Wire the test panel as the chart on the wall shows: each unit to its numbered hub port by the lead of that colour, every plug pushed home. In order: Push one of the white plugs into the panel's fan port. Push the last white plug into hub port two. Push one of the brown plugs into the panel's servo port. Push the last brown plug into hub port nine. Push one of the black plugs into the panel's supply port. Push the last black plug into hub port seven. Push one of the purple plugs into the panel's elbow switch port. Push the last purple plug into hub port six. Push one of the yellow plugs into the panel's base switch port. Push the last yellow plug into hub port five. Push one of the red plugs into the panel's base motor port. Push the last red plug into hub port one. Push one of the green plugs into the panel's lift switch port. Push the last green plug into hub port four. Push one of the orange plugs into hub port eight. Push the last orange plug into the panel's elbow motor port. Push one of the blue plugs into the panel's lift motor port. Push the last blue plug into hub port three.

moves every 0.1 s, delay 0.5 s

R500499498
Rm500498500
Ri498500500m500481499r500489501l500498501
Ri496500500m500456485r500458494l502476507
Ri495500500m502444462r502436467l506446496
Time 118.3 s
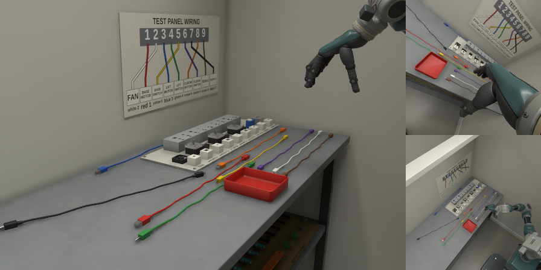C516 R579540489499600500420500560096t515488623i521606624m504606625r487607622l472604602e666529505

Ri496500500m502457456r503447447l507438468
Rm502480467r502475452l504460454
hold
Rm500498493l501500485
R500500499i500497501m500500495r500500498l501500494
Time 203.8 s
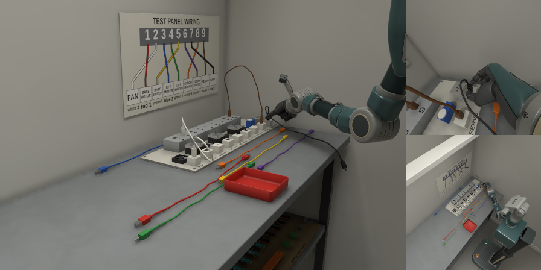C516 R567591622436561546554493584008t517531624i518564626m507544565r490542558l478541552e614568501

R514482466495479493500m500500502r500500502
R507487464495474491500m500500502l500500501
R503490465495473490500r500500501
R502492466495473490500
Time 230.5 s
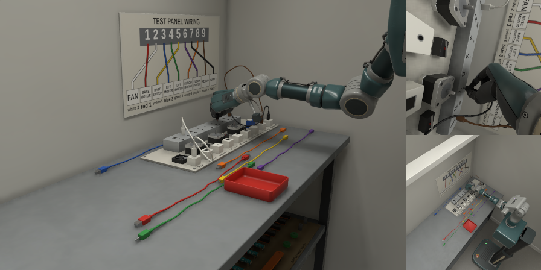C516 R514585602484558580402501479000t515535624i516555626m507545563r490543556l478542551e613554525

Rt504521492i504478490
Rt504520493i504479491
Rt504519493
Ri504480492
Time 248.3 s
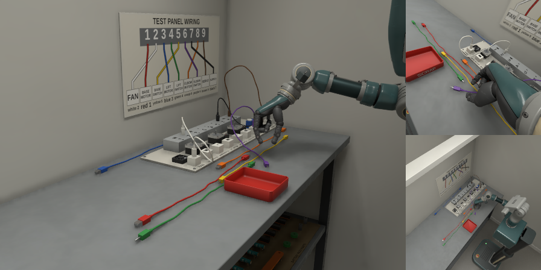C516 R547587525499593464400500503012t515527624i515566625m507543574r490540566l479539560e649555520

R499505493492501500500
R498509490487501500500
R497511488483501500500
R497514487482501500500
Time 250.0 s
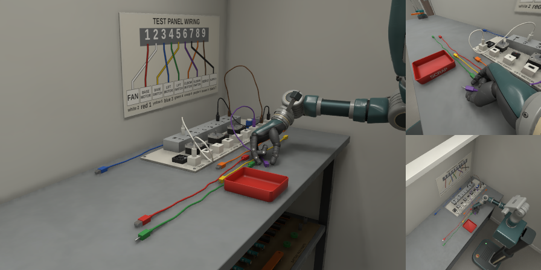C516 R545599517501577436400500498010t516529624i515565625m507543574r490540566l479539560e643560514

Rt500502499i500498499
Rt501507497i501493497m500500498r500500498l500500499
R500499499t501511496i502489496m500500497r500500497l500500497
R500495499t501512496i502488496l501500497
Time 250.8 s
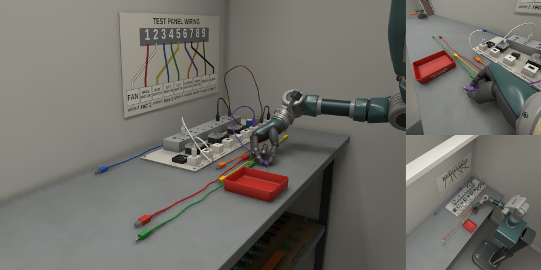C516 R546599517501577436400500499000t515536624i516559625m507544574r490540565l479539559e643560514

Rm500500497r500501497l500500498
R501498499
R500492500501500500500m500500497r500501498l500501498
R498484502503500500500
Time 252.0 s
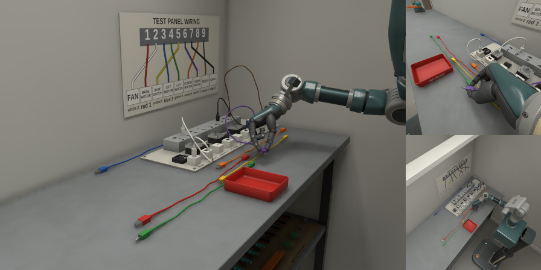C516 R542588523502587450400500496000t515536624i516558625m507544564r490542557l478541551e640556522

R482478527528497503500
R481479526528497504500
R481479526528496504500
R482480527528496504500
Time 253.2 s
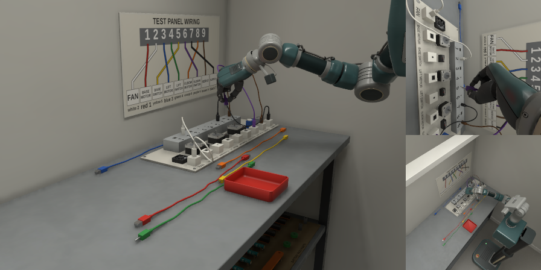C516 R517562566488575565402500482000t515536624i516558625m507545563r490542556l478542551e624545536

R498522515
R499515507
R500508501
hold
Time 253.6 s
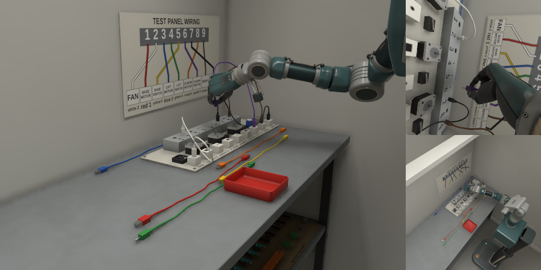C516 R510573587485564575402501480000t515536624i516558625m507545563r490542556l478542551e620544536

hold
hold
hold
hold
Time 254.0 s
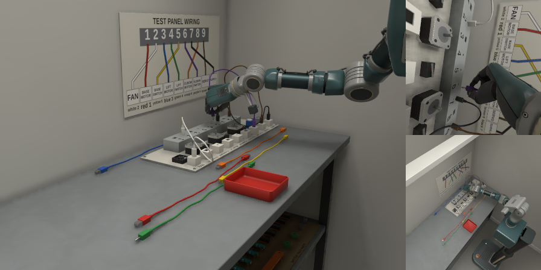C516 R509581593485564575402501480000t516536624i516558625m507545563r489543556l478542551e617545536

hold
hold
R500500499500500501500
R499501499499500503500
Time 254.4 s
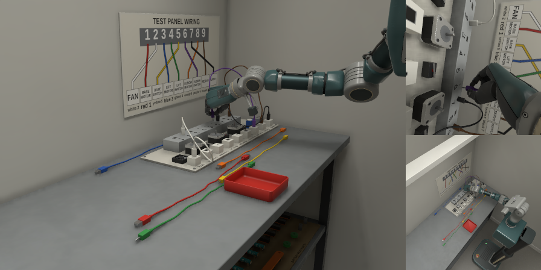C516 R509581593485564575402500480000t516536624i516558625m507545563r489543556l478542551e617545535

R498501498499500503500
R498500498500500503500
R499500498
hold
hold
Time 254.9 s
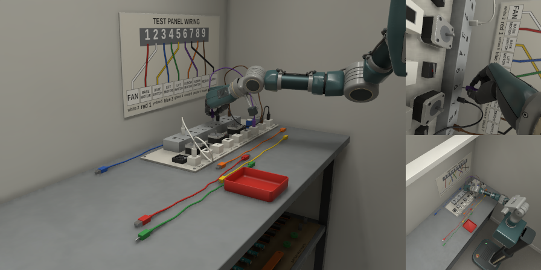C516 R509582593484564575402499480000t516536624i516558625m507545563r489543556l478542551e617545535

R501501498
R501504498
R500505498
R500505498
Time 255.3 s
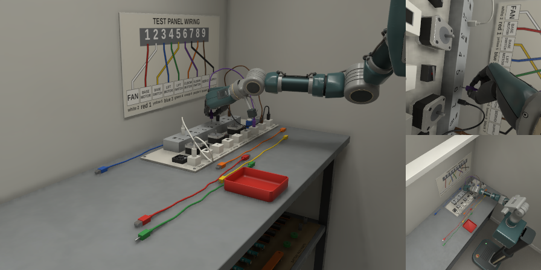C516 R508582593482564574402496480000t516536624i516558625m507545563r489543556l478542551e617546535

hold
hold
hold
hold
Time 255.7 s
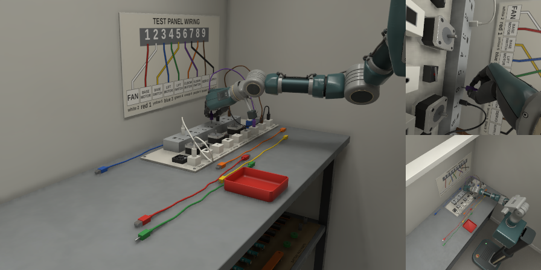C516 R508584593482564574402496480000t516536624i516558625m507545563r489543556l478542551e617546534

hold
R501502499
R501504499
R501505499
R501505499499500500500
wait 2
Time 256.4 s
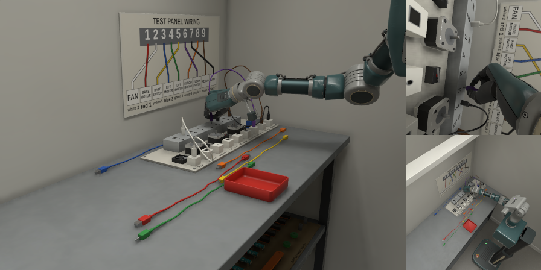C516 R508584593482564575402496480000t515536624i516558625m507545563r489543556l478542551e617547534

hold
Rt504512496i502488495
R501505499500500500500t504518494i503482493
R501508499500500502500
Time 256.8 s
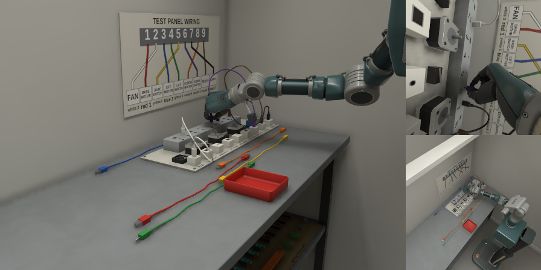C516 R508586593481564574402495480000t515536624i516558625m507545563r489543556l478542551e617547534

R502509499499500502500
R502510499499500502500t505518493
R501510500i502482492
hold
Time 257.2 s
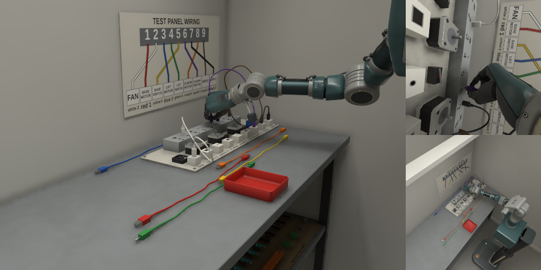C516 R508586593481564574402495479000t515536624i517558625m507545563r489543556l478542551e617547534

R501509500
R501509500
Rt508518493i503483493
hold
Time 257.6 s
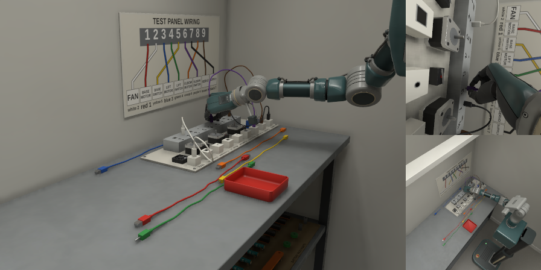C516 R508587593478563574403490479000t513537623i516558625m507545563r489543556l478542551e617548533

hold
R501503499t505511497i502489497
R501500499t500502500i500498500
R500498500t500499500i500501500
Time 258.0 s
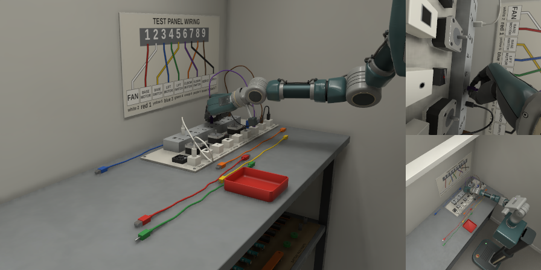C516 R508588593478564574403491479000t513537623i516558624m507545563r489543556l478542551e617548532

R500497500t500499500
Rt500498499i500502499
Rt500498500i500502500
Rt500497500i500503500
Rm500500501
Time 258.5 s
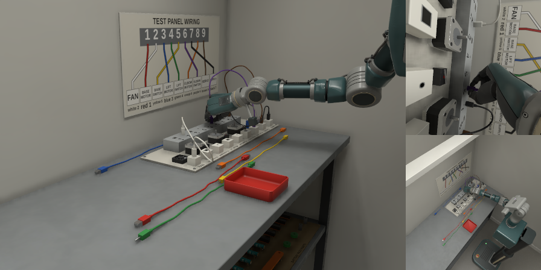C516 R508588593479564574403491479001t513536624i516559625m507545563r489543556l478542551e618548533

R501498496t501496500i499503500m500500502r500500503l500499501
R502492490500500499500t501496500i499503500m500499507r500499504l500498503
R503484482500500498500t501496501m499499505r500498507l500498505
R506476472500501498500t501498501i500502501m499497505r500499504l501499503
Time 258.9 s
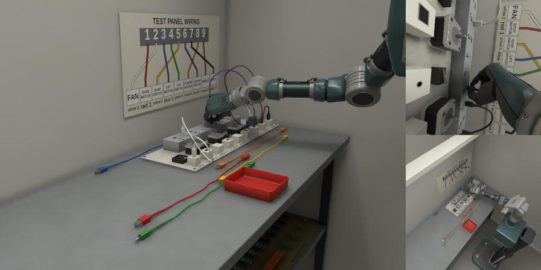C516 R508587593479564574403491480004t513533623i516561625m507545563r489543556l478542551e618548533

R509470464501501498500t501499501m500498504r500500503l501499505
R516464461500503497500r500500502l501499504
R524462464497506497500l501499504
R538466477494512497500m500501502r500500502
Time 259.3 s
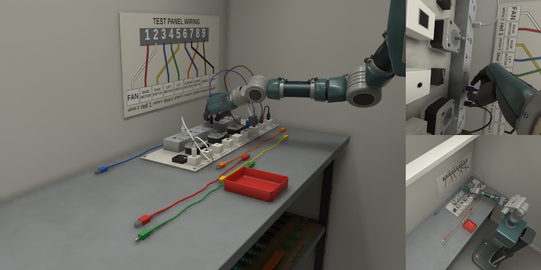C516 R509585591479564574402492479010t514529624i515565625m507544567r490542559l478541553e620548533

R551474492491518496500r500500501
R557487504489522497500r500499501
R559499511488523498500m499501501
R558512512488524500500r500499501
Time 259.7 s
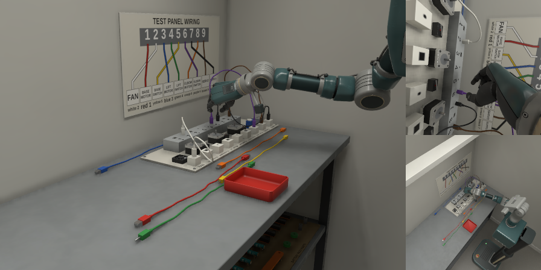C516 R515571576484565574402496483011t515528625i515566626m507541572r490542563l478539558e627550531

R556522512489524501500m500501501
R552529511490523503500m500501501
R548532511490522503500e525509478
R539532508492519503500
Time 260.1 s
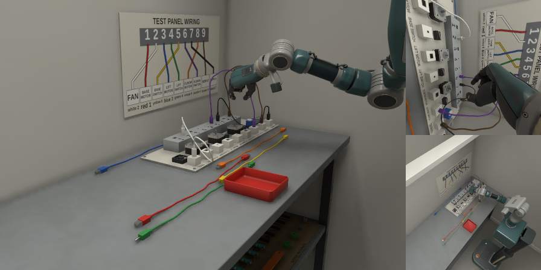C516 R537563573505575565400498510012t515528625i515566626m507542573r490541565l479539559e639549531

R528529505494516503500
R516522503496511502500
R506516501497507502500
R501508499
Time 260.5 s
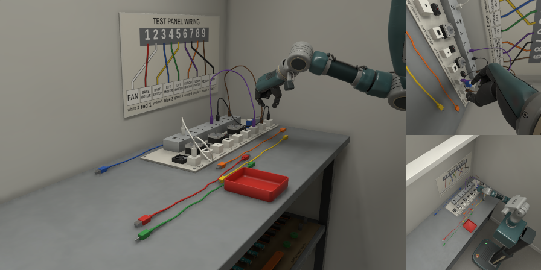C516 R561574578521586547409499543012t515528625i515566626m506543574r490540566l479539560e652551523

hold
hold
R500500499
R500500499501500499500
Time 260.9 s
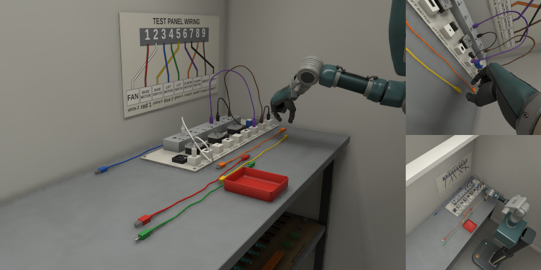C516 R572585580526590534420500560012t515528625i515566626m506544574r490540566l479539560e654555517

R500503499503499497500
R500507499507498495500
R500512500511497493500
R501517500514496490500
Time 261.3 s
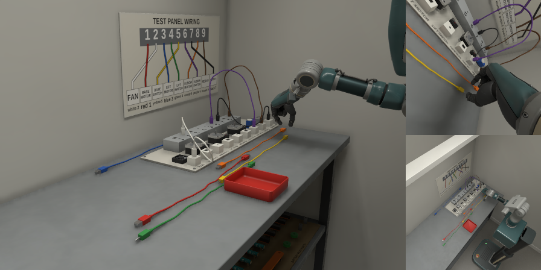C516 R572587580526591533421500562012t515528625i515566626m506544574r490540566l479539560e654555517

R501520500515496490500
R501521500513497491500
R501518499509498494500
R500514498
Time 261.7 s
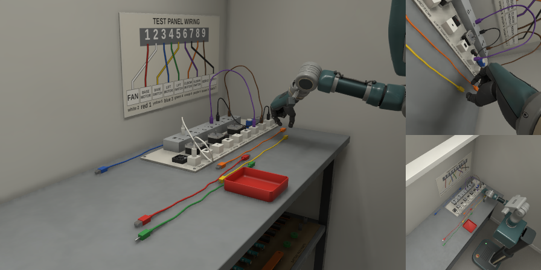C516 R572589581530587540420500560012t515528625i515566626m506544574r490540566l479539560e653556516

R501508498
R501502499
R501501499
hold
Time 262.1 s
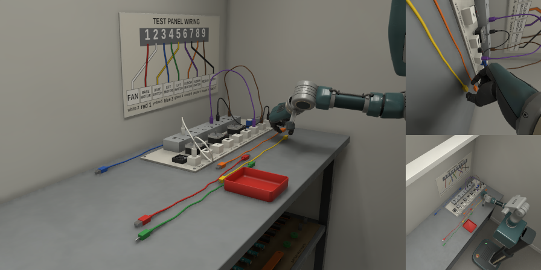C516 R573597582539572557417500556012t515528625i515566626m506544574r490540566l479539560e652559512

Rt500504500i500496500
R501500500t500506500i500494500
R502499501i501493500
Rt500506500i501492500
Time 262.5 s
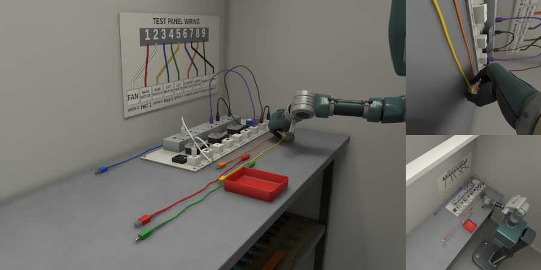C516 R573600582539571559417500556012t515528625i515566626m506544574r490540566l479539560e652559511

Rt500505500i501493500
Rt500505500i501492500
Rt501503499i501494498
Rt501508497i502490496m500500498r500500499l500501499
R500499499t502513495i503486494m500500497r500500497l501500497
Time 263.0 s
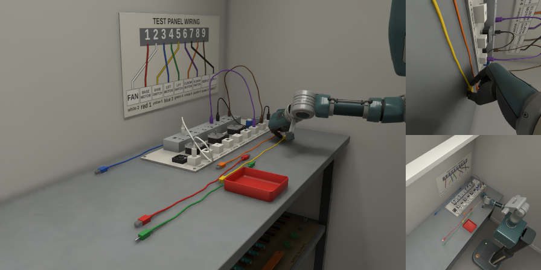C516 R573600582539571559417500556004t515533625i515561626m506544574r490540566l479539560e652559512

R500494499i502487495m500500497
R500491499t501511496i502489496m500500497r500500497l501500497
R500492499t500506498i500493498m500500497r500500497l501500497
Rm500500497
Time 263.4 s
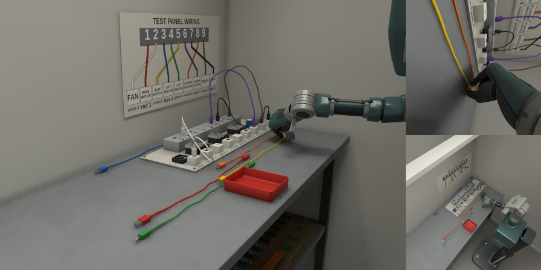C516 R573600582539571559417500556001t515534625i516558627m506544574r490540566l479539560e652559512

Rt501507498m500500497r500500497l500501498
Ri501493498m500500497r500501498
hold
hold
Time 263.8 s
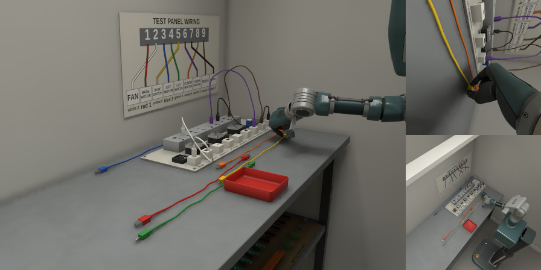C516 R573598583540571559417500556000t515535624i516557626m506544571r490540562l479539556e652558512

R500491498500499500500t501511497i502489496m500500499r500501499l500501499
R498481496498499501500t502514496i503486495m500500498r500501498
R495471490493498505500m500500497l500501498
R490463484487497508500r500501498
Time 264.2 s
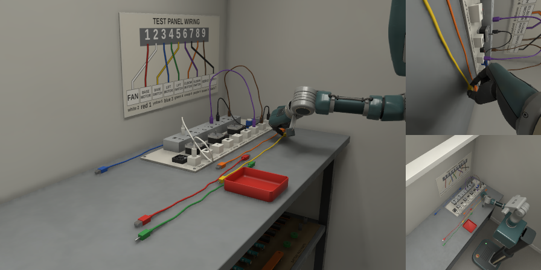C516 R573597582540571559417500556001t515535624i516558626m506544567r490541559l479540554e652558512

R487456479483495510500t502515495i501485494m500501498e503487518
R484452476480494511500t503518494i502482493
R483450474478494512500t503520492i503479491r499501499
R482451474478494512500t503523491i504477490
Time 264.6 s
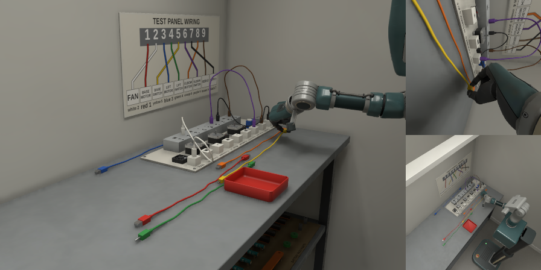C516 R572590581536575556416500554000t515535624i517557626m506544565r490542558l478541553e653557514

R482451474478494511500t503526489i504475488
R481452474477494510500t504528488i506472487
R480454473478495509500i505472486l500500499
R478456471480495508500
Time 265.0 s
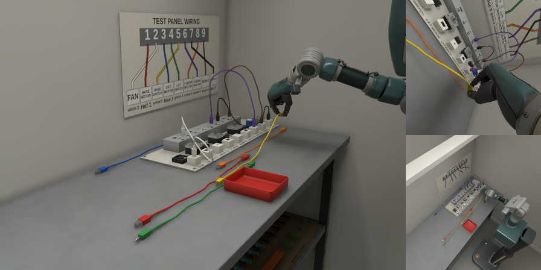C516 R565571570518592534412500547000t515536624i517557626m506545563r490542557l478541552e652552522

R476458468482495507500
R475461466484496506500e471487517
R474463465486497505500e477481519
R474465464488497504500e477480518
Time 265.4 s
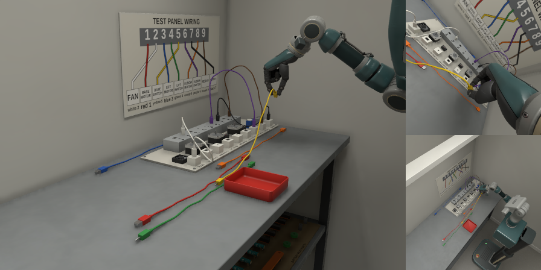C516 R556551558502600504408500539000t515536624i516557626m506545563r489543556l478541551e642550529

R472467463489497504500e476478518
R471468462489497504500e471482513
R471468462489497503500e463487506
R471468462490497503500e465483506
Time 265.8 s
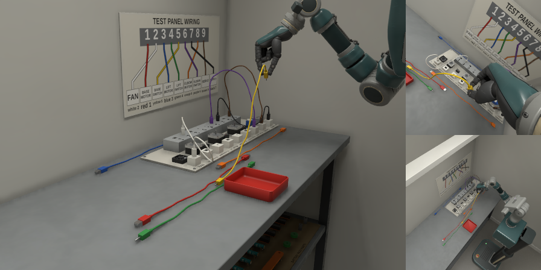C516 R545534543494598480405500532000t515536624i516557626m506545563r489543556l478541551e629544536

R470468462492497503500t505525490i505475489e464481505
R470468463495496502500t504521492i504479491e456482499
R468468463498494501500t504519493i504481492m500500499e454478497
R466469462500493500500t502513495i502487495l500501500e457469499
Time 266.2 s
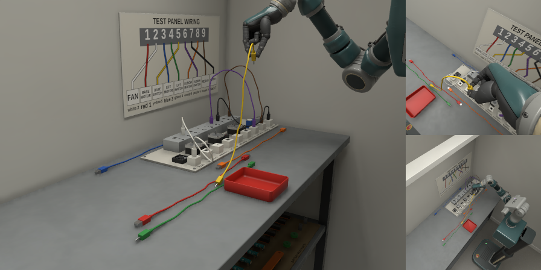C516 R532520526490593464404501527000t515536624i516557626m506545563r489543556l478541551e615537542

R466471462503493500500t503514495i502485494e456466495
R465473463505493500500t503517494i499482493
R462478462505495500500t504520492i502479491l501500500
R459485461503497500500t504517494i503482493
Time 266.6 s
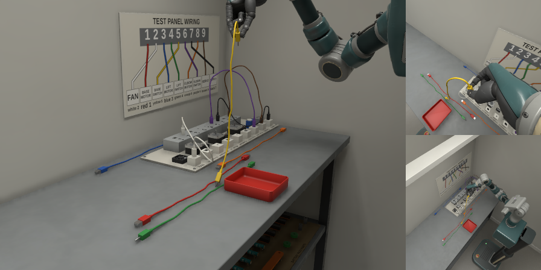C516 R519506510491590456402501521000t515536624i516557626m506545563r489543556l478541551e596527542

R458494462500501501500t504520493i500479491
R458501463497504502500t507521491i493477488m500500501e474490479
R458507464494507502500t510524490i502474487e482487486
R458511466493509502500t508528487i505473487e485489487
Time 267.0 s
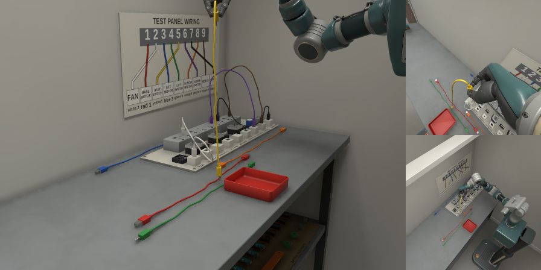C516 R503495494497592461401501511000t515536624i520557626m506545562r489543556l478542551e576513537

R460518467493511503500i505473487e485501482
R466526468494514503500
R485538477498518501500t503527488
R506548488502521500500
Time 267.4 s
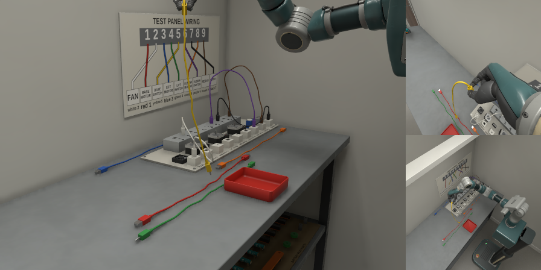C516 R484494478495591458401501515000t515536624i517556626m506545563r489543556l478542551e563506528

R522549500505520499500t501524490i505475489
R531546508506518497500t500520492i504479491
R534544512506518496500t501523491i505476489
R535544514505518496500t501525489i505473487e519521509
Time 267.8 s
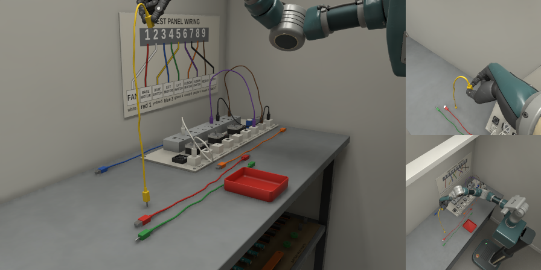C516 R470505465484587454406501534000t519537624i516557626m506545563r489543556l478542551e558509520

R534541519503519497500t502527488i506472486
R533539526502520498500t501527488
R531535533500521501500
R530531538498522503500e538522515
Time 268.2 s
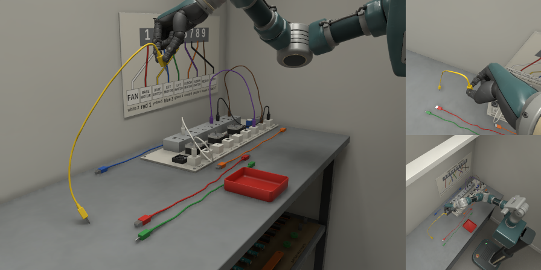C516 R481526468475591467420500560000t518536624i516557626m506545563r489543556l478542551e565521522

R528528542496523505500e541519516
R526525544496523507500t500524490i505475488e543517514
R525523544498523509500t500521491i504478490e544515512
R525522544499523509500t499513496i503486495m500500499r500500499e543515507
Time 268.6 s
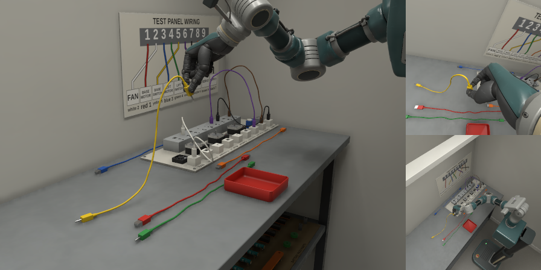C516 R495543480468592477441499581000t518536624i516557626m506545563r489543556l478542551e577531528

R525523544499523509500t500515495i503483494e542516503
R524523544499523510500t500512496i501486495
R523523544500523510500t502513496
R521525543502523509500
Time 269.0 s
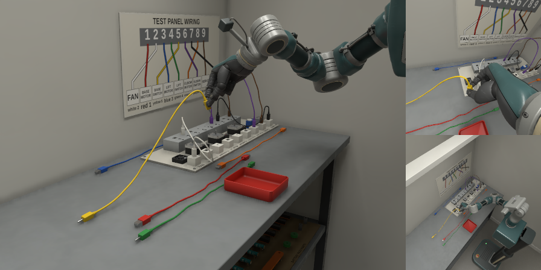C516 R506554500452586486473500596000t517536624i516557626m506545563r489543556l478542551e596539534

R514529541502521508500t503515495i502485494m500500501e521506497
R506532538502518507500t503518494i503482493e512505496
R493533526502511505500t503515495i503485494e499507493
R483531513t503518494i503483493
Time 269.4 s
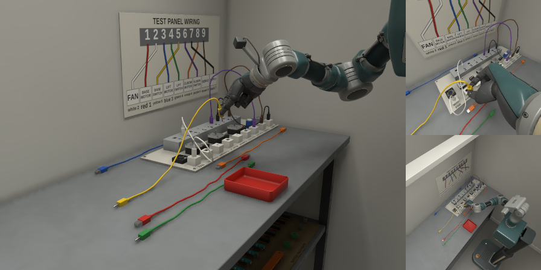C516 R516564521438578504507500600000t514536624i516557626m506545562r490543555l478542550e613545535

R484524504t504521492i504480491
R490517500t504523491i504477490
R496509499t504521492i504479491
Rt503514495i502487495m500500499
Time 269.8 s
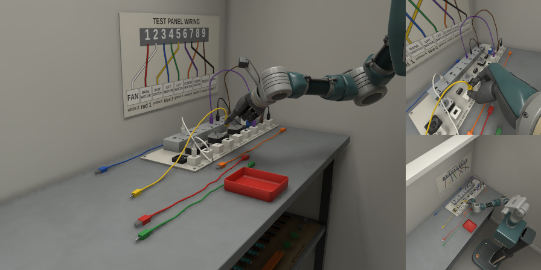C516 R518577538433571523532500595000t515535624i516557626m506545563r490543555l478542550e618548532

hold
hold
R500500498
R500502498499500501500
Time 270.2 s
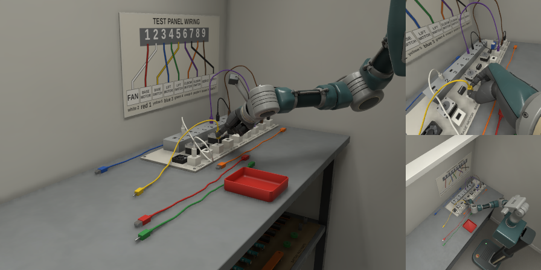C516 R513586540433571523533500594000t515536624i516556626m506545563r490543555l478542550e615551529

R500504498
R501504499
R501503499
hold
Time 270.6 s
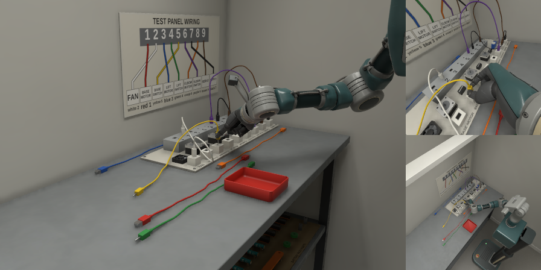C516 R513586540433571523533500595001t515536624i516557626m507545562r490543555l478542550e615551529

hold
hold
R500502498t501512496i502488496m500500501
R500504498
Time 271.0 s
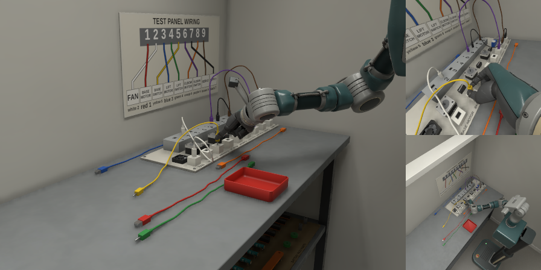C516 R513587540433570523533501595001t516536624i516557626m507545562r490543555l478542550e616551529

R500504499t501513496i502486495
R500504499t501515495i502485494
R500503498t501516495i503483494
Rt501517494i503482493
